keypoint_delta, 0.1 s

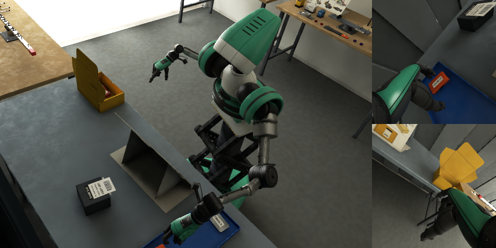R -22 1184 1566, -16 98 -12, -79 -20 -59, 72, tips 15 -12 123, 15 105 123, 6 43 74, -10 41 66, -21 39 59. L 110 1148 564, 0 100 0, 92 0 39, 75, tips 15 -2 125, 24 -92 125, 6 -92 125, -10 -40 66, -21 -39 60. Base. Camera 2059, 9 70 71, 99 -12 0

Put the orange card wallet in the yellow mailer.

R500500500503501503496499498t500500500m500500500l500500500 L462505461488502510510500487t500500500i500500500m500500500r500500500l500500500 B500500500
